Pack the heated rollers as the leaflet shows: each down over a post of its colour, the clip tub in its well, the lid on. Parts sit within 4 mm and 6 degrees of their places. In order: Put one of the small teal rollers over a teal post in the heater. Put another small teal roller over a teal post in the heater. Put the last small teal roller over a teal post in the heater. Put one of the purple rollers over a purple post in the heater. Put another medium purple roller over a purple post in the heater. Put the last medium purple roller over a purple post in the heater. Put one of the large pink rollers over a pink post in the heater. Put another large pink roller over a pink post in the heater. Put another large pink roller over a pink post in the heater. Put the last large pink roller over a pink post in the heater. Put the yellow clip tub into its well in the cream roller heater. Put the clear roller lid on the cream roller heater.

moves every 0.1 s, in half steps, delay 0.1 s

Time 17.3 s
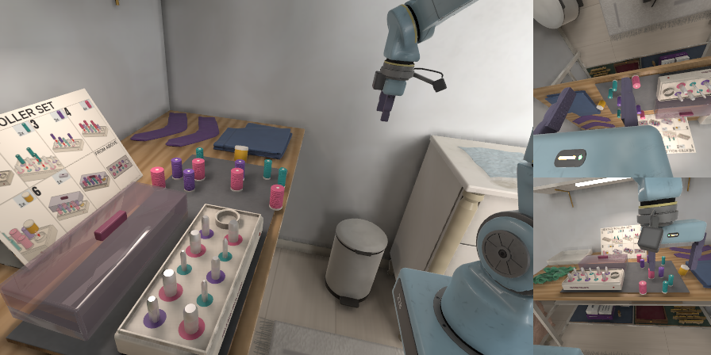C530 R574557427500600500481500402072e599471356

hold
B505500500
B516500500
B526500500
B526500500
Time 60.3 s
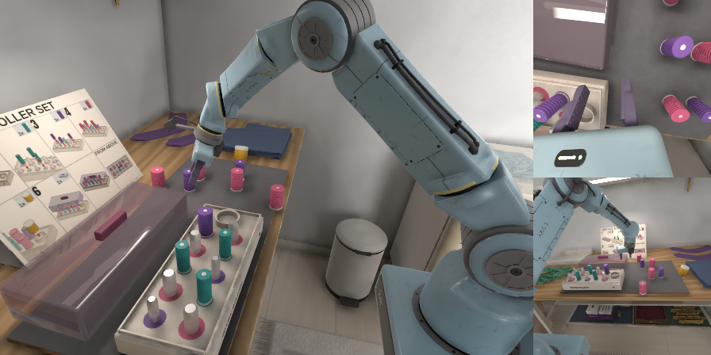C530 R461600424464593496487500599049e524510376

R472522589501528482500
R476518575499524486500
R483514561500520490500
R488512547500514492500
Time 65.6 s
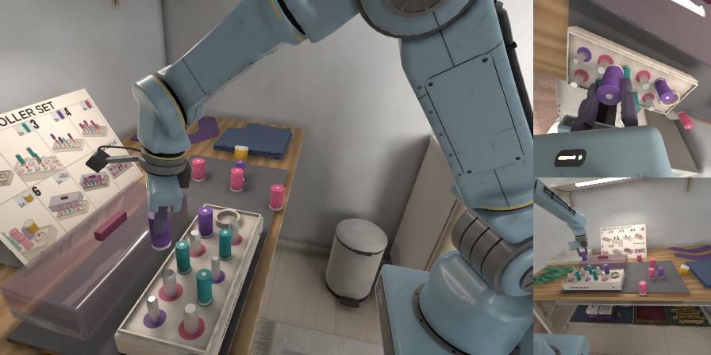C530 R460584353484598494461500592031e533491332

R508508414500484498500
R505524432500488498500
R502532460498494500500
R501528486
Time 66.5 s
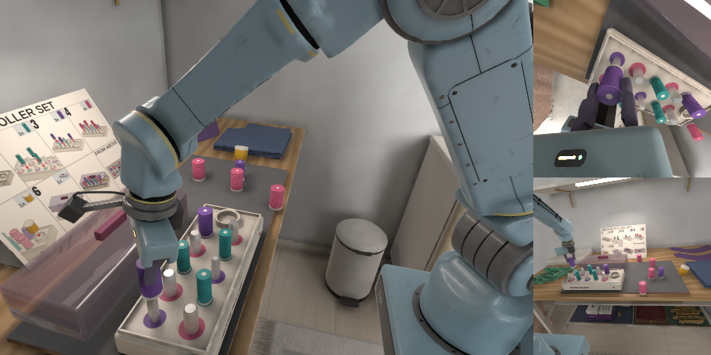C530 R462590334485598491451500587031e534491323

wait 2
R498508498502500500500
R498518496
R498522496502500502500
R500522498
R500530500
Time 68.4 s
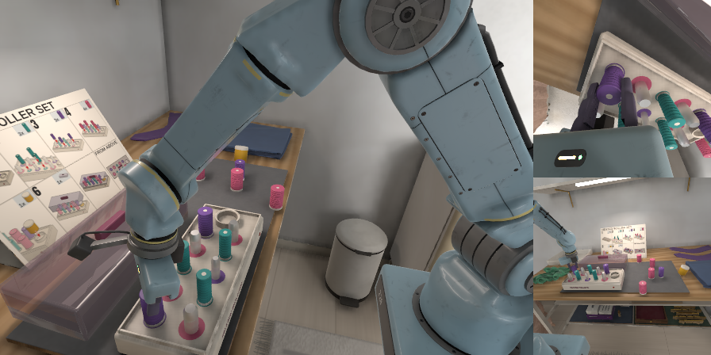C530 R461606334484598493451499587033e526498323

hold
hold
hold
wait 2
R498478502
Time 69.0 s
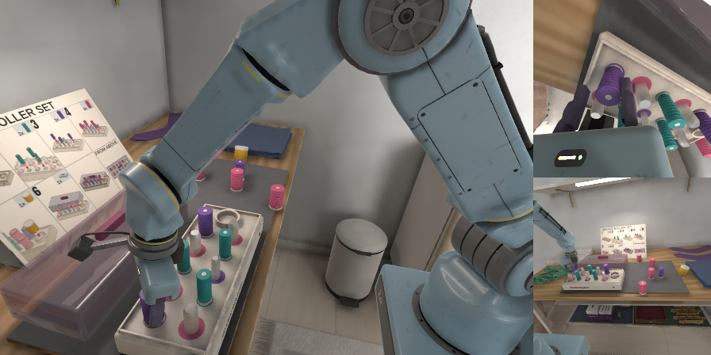C530 R461606334484598493451499587049e526498323

R498454506
R500432510500498500500
R501426518500496500500
R506444546502488498500
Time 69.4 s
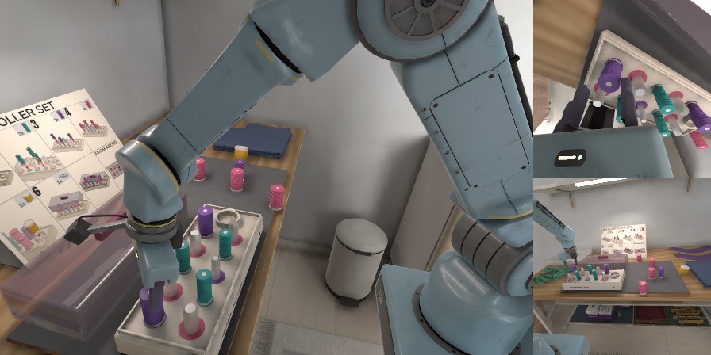C530 R461597335484598493451499587049e530494324

R512474576502480496500
R515496593502474496500
R515510597502474498500
R515514599502474498500
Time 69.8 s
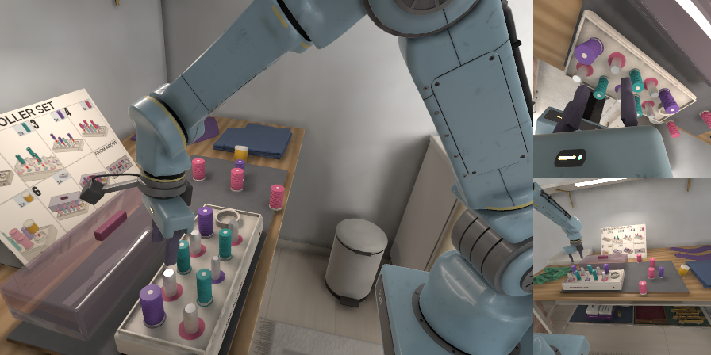C530 R463589350487599492439499580049e533491332

R515516601502474496500
R517516601504474496500
R517514599504474498500
R515514599502474498500
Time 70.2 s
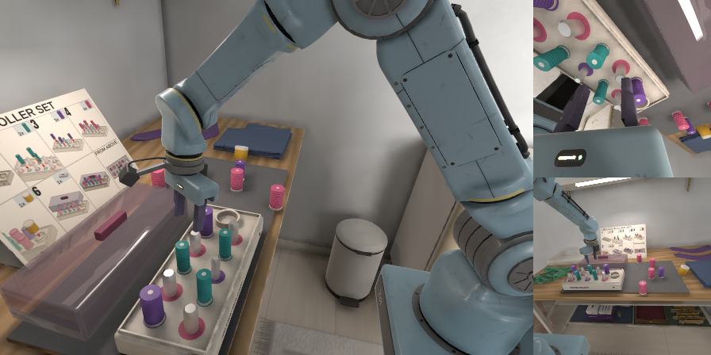C530 R467593371491599491425499566049e530493346

R515514601502474498500
R515514601504472498500
R517514599504474498500
R517514599504474498500e499526566
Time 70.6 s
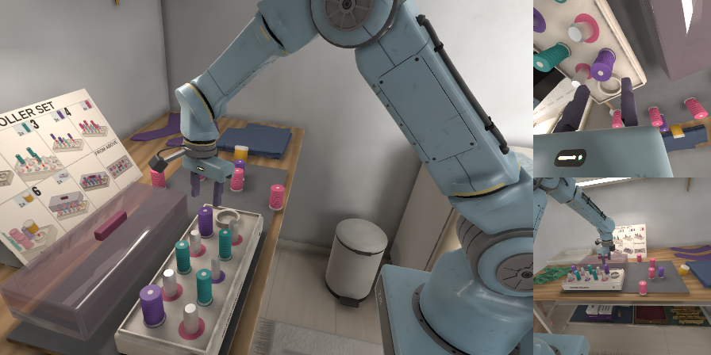C530 R470596394495600492413499549049e529498360

R515514599504474498500e501528568
R515514601504474498500
R515516601504474500500
R515516601504474500500
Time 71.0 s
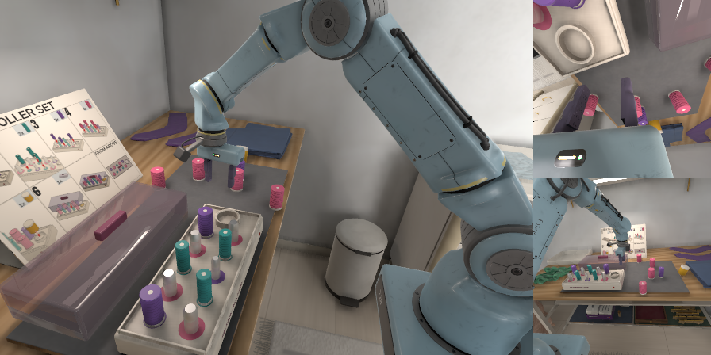C530 R474599416498600493405500531049e528504374

R515514599504474500500
R515514599504474500500
R515514599504474500500
R515514601504474500500
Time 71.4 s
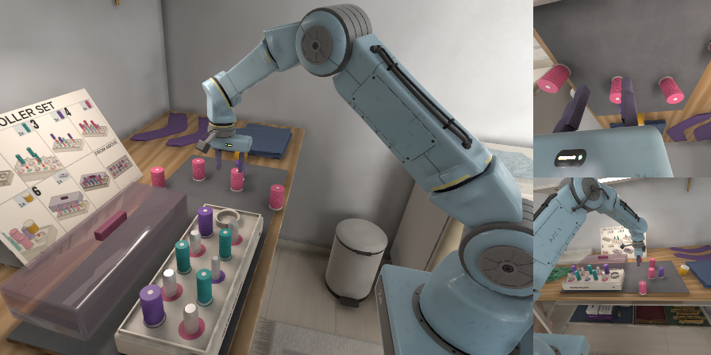C530 R477602438499600496401500511049e529513388

R515514599504474500500
R515514591504476500500
R512512580504480500500
R507508558504486502500
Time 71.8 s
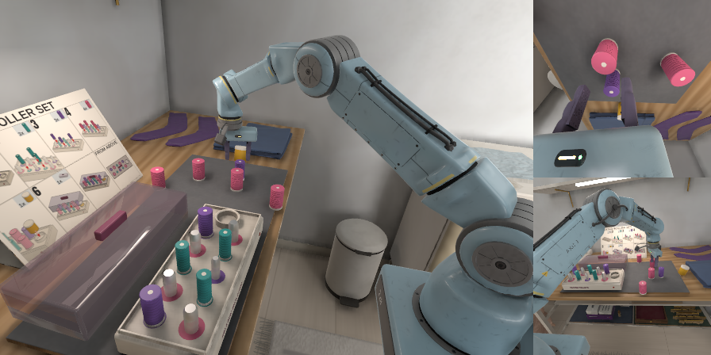C530 R481605459500600498400500491049e530526401

R504504534502492502500
R501502516502496500500
hold
hold
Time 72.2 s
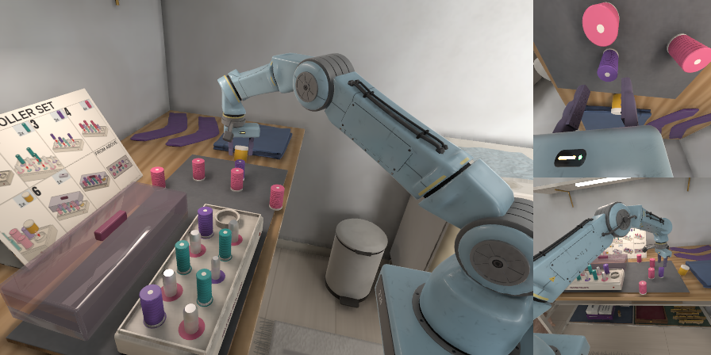C530 R482607468500600500401500483049e531533406

hold
hold
R504516498
R506534496
R506542498
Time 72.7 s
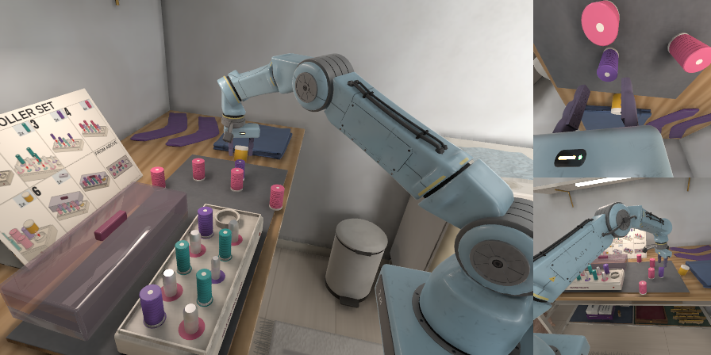C530 R482608468500600500401500483049e531533406

R504540500
R504532500
R504522500
R502510500
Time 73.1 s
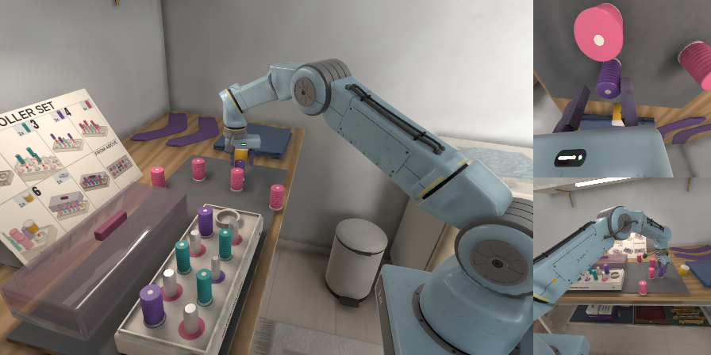C530 R483616467500600500401500483049e531536407

hold
R500500500
hold
R500500500498500500460
R500500500498500500460
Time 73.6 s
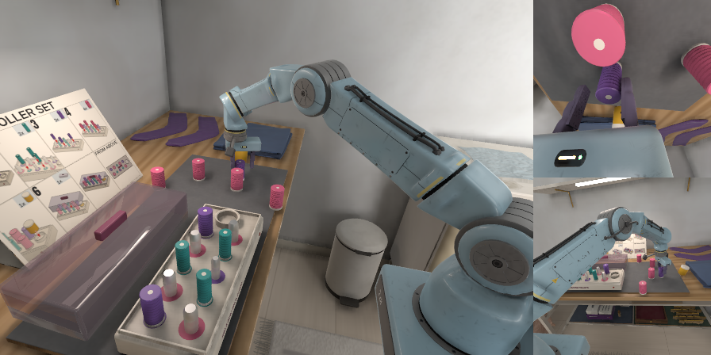C530 R483618467500600500401500483049e531536407

R500500500500500500460
R500500500500500500461
hold
hold
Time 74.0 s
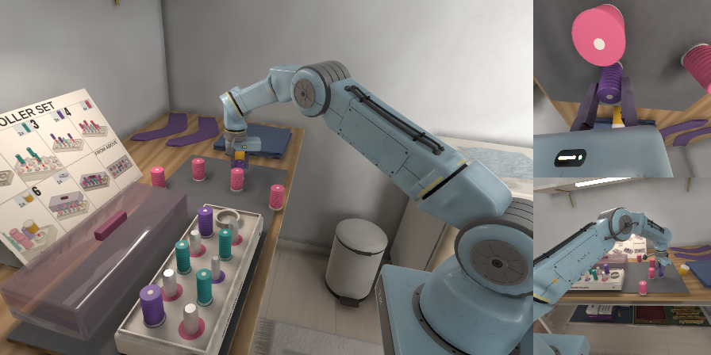C530 R483618467500600500401500483031e531536408

hold
hold
R500472500
R500442500
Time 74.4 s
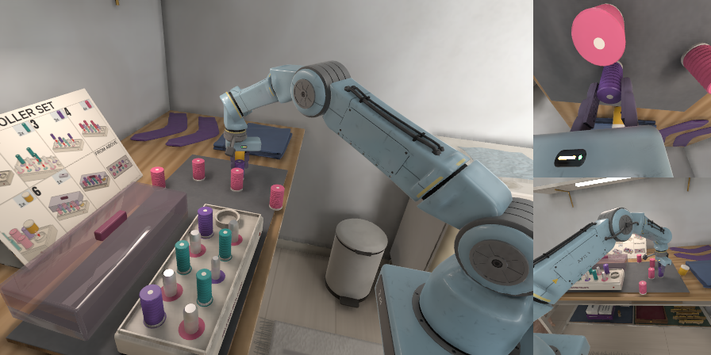C530 R483618467500600499401500483030e531537408

R502420498
R502416492500502500500
R501418472500510500500
R499428446500516500500
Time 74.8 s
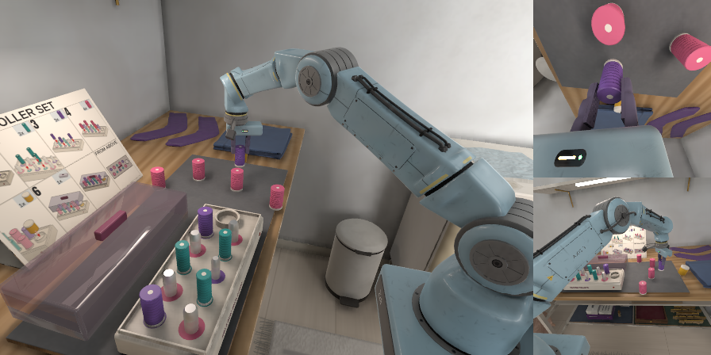C530 R484602467500600500401500484030e532529405

R500452420500524500500
R499474402500532500500
R499488394500534500500
R501492392500534500500
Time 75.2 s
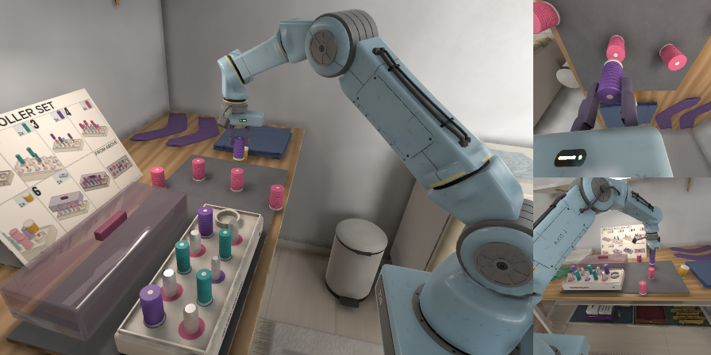C530 R484591454499600500400499499030e534512392

R501492392500534500500
R501490392498534500500
R499490392498534498500
R501490392500534498500e511460431
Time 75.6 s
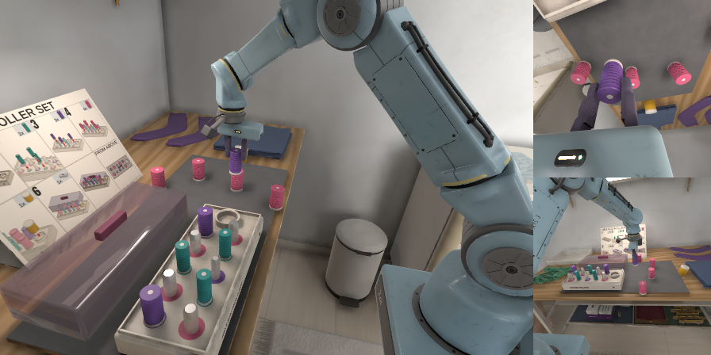C530 R483589427499600500404499528030e534499375

R499492394500534500500
R501490394498534500500
R501490394498534500500
R499490394500534500500
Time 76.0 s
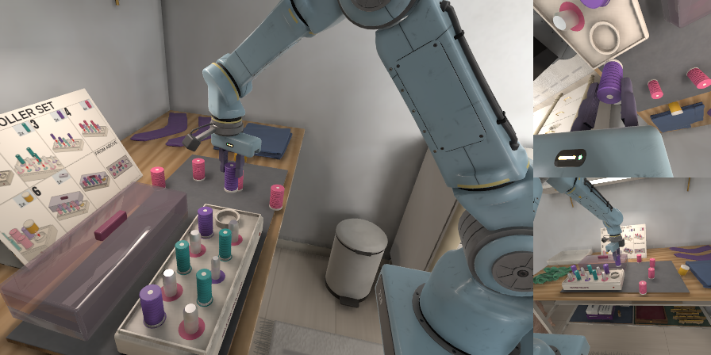C530 R483587403499600500415499552030e537491360

R499490394500534500500
R499492394500534500500
R501492392500536498500
R501494396500534498500
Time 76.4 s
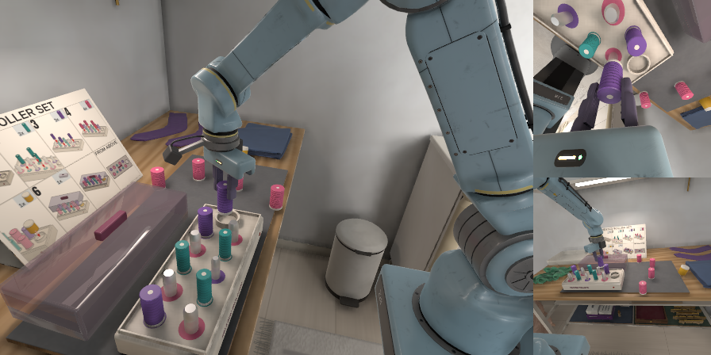C530 R483585380499600501431499572030e541486345

R500508410498530500500
R500522428498524502500
R500530458500514500500
R499528484
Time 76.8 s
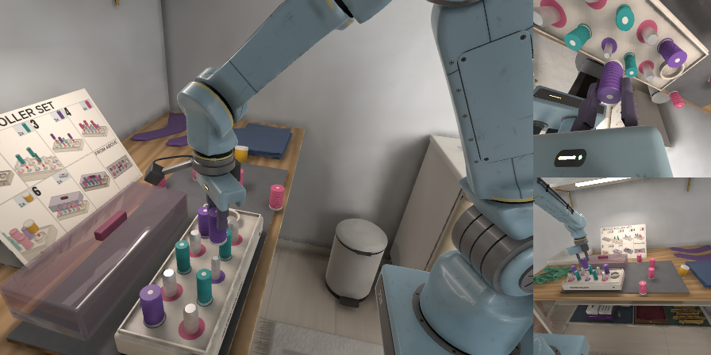C530 R483587360499600500449499586030e542484333

R500518500
R500506502
hold
hold
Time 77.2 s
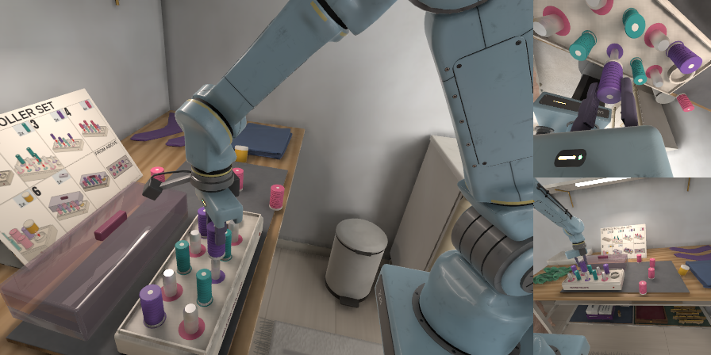C530 R483591358500600501451499587030e540486332

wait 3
R498508498
R496516498
R498522500
R500524500498500500500
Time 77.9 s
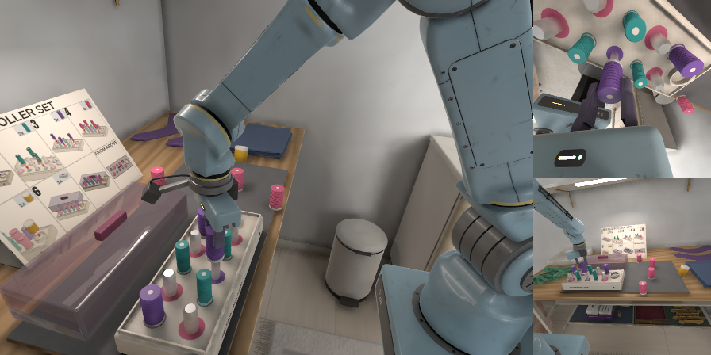C530 R483593358500600501451499587030e539486332

R500532500
R500540500
R500538500
R500534500
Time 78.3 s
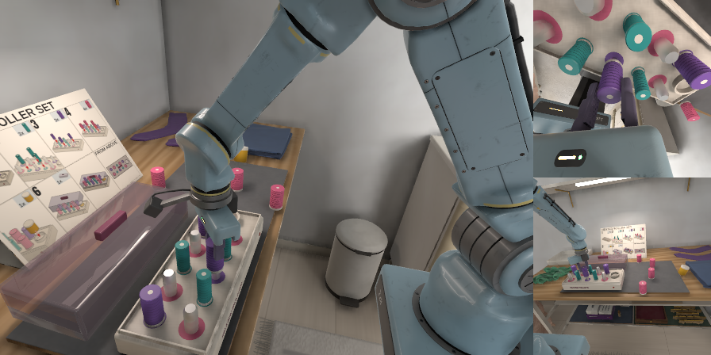C530 R483599358500600500451500587030e535489333

R500524500
R500518500
hold
R500502500
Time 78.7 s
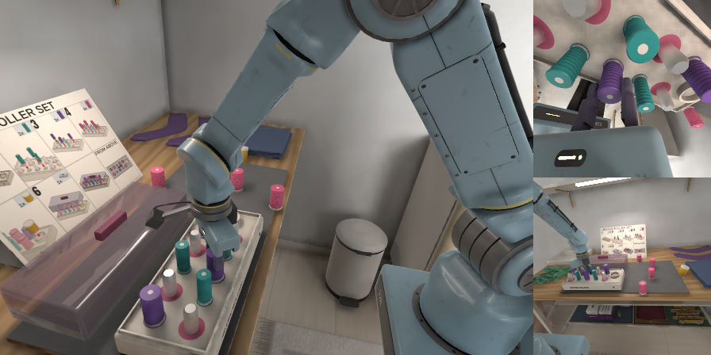C530 R483605358500600500451500587031e531492334

hold
hold
R500502500500500500518
hold
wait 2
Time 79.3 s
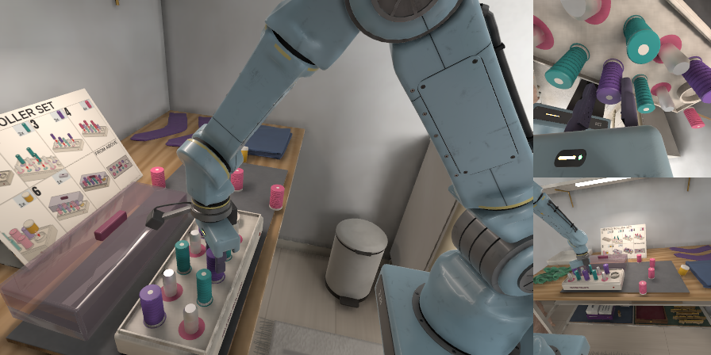C530 R483606358500600500451500587043e531492334

hold
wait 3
R498478504
R499454510
R505442522500496500500
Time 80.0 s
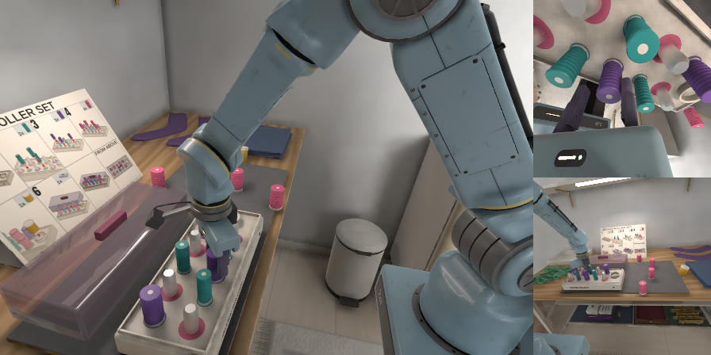C530 R483604358500600500451500587049e532492333

R514446537500492498500
R523472563500488498500
R530502585500484500500
R535518592500482500500
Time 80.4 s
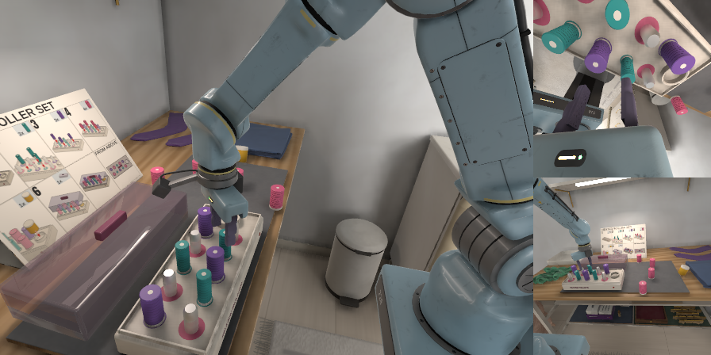C530 R485593367500600500446500584049e538487338

R537518594500482500500
R537516592500482500500
R535518592502482500500e503508566
R535518592502482500500
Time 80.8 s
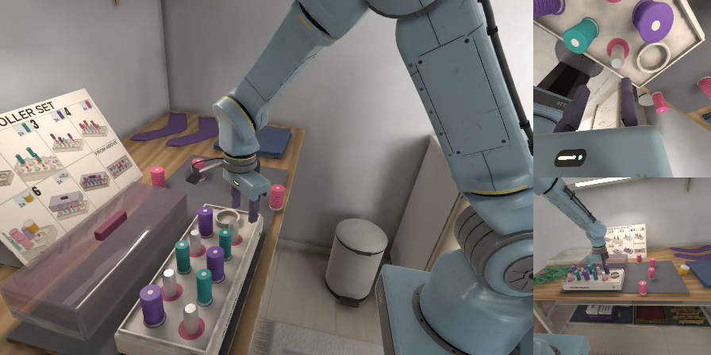C530 R493597387500600500435500576049e538488350

R535516594500482500500
R535516592500482500500
R535516592500482500500
R535516592500482500500
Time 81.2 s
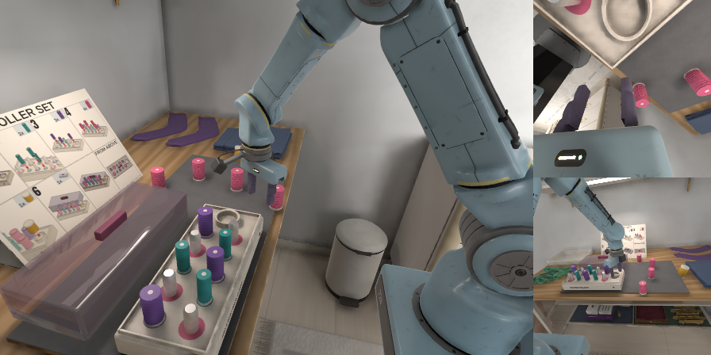C530 R501601408500600500425500566049e539491365

R535518592500482500500
R532516582500484500500
R528512573502486500500
R519508553502490500500
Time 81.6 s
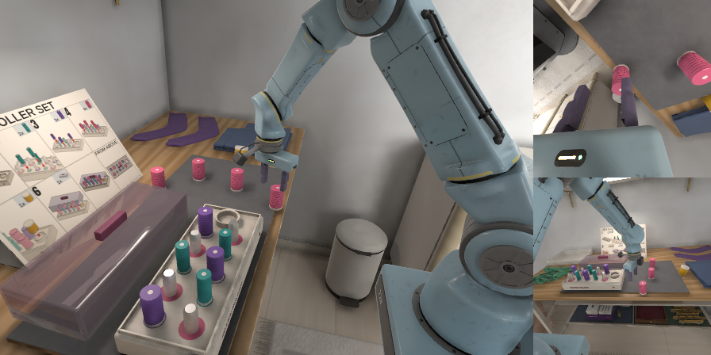C530 R508604425500600500418500557049e541496379

R512506533500494500500
R507504516
hold
hold
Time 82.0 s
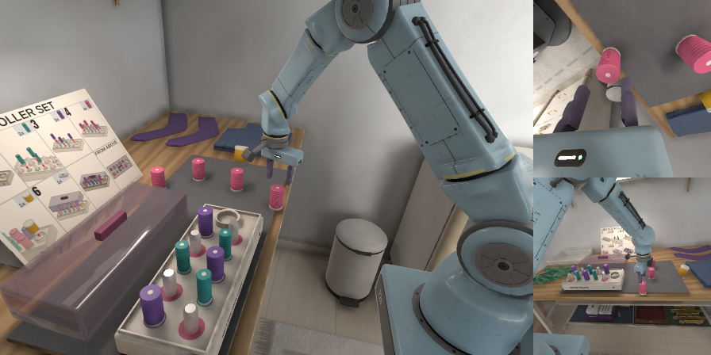C530 R511606435500600500414500551049e542498385

hold
hold
R498518498500500500506
R498534498
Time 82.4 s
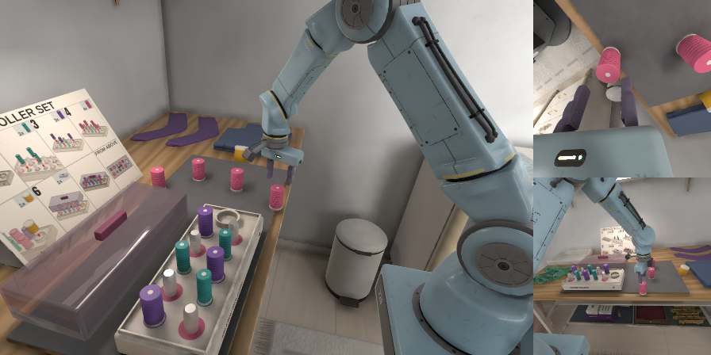C530 R512607436500600500414500551049e542498385

R498542500
R502538498
R504532498
R504522498
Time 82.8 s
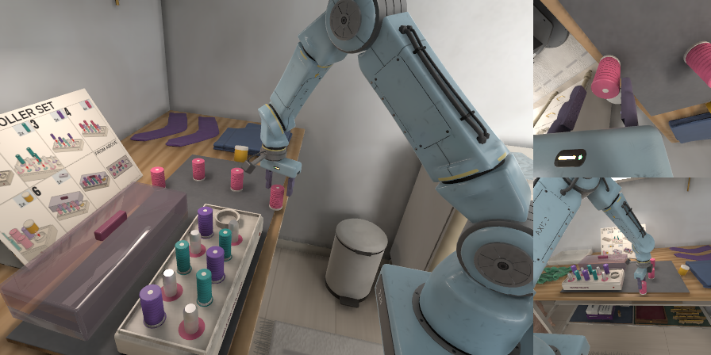C530 R512615435500600500414500551055e540502388

R502510498
R500502500
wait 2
R500500500500500500460
R500500500500500500460
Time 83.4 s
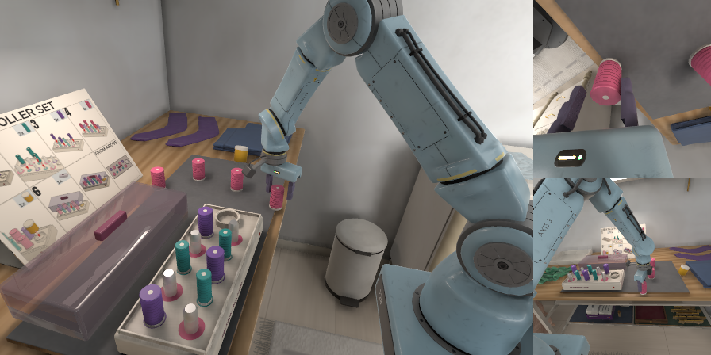C530 R512617435500600500414500551055e539504389

R500500500500500500460
R500500500500500500460
R500500500500500500490
R500500500500500500490
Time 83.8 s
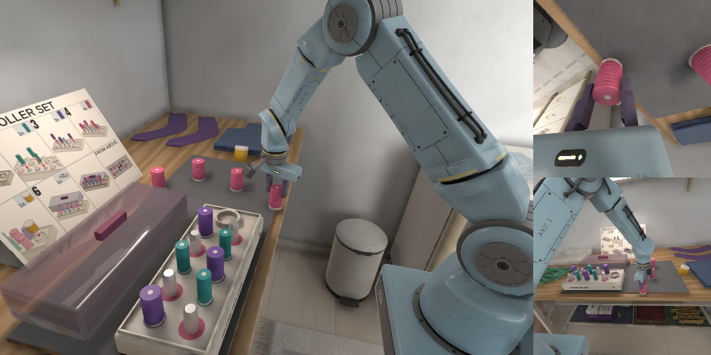C530 R512617435500600500414500551037e539504389

R500500500500500500490
hold
hold
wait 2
R500476500
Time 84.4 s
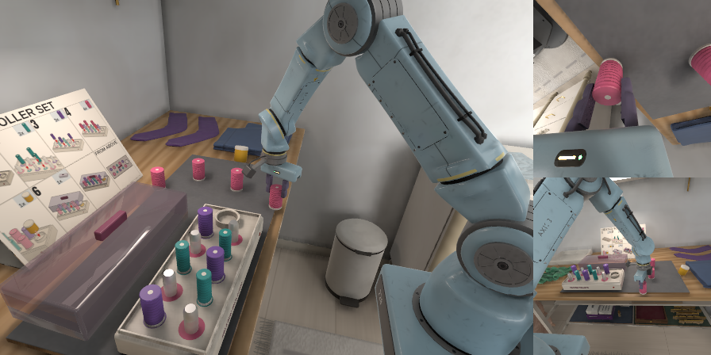C530 R512617435500600500414500551036e539504389

R498452494500502500500
R489442475500508500500
R478444453500514500500
R469452433500520500500
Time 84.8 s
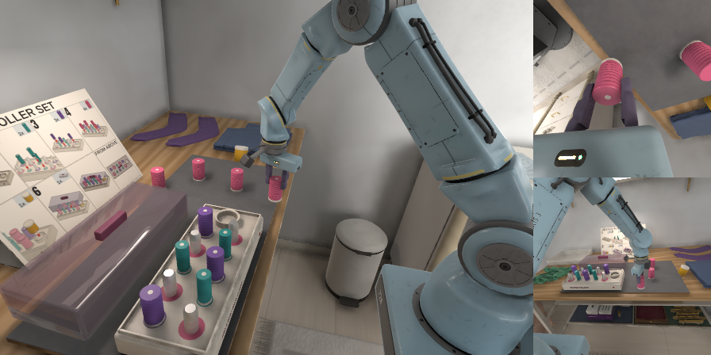C530 R511609433500600500415500553036e541499384

R464460422500524500500
R460466418500524500500e497474436
R460466418500524500500
R462466420500524500500
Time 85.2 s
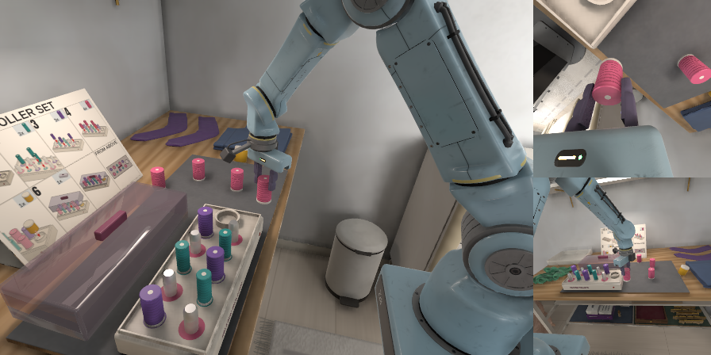C530 R502599414500600500427500568036e540492369

R462466420500524500500
R460466418500524500500
R462468420500524500500
R466472428500522500500
